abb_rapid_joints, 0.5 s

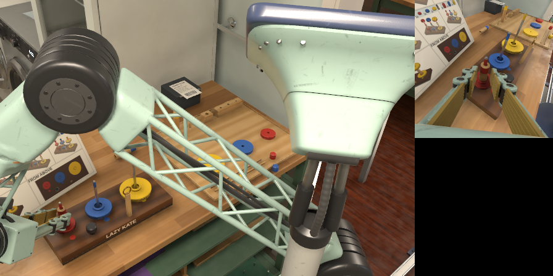R joints -55 43 106 -52 72 150, 611 378 103, 42 -71 -57, -86 -51 0, 33. Torso joints 21. Base. Camera -236 603 1012, 59 -52 -62, -64 -77 4
MoveAbsJ [-54.5,42.8,105.9,-52.1,71.6,149.9], vmax, fine, tool0;
g_MoveTo 32.5;
Set_torso [21.5];
Set_base [0.0,0.0,0.0];

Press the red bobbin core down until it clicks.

MoveAbsJ [-54.2,37.2,104.5,-45.5,69.2,146.9], vmax, fine, tool0;
Set_base [0.1,0.0,0.0];
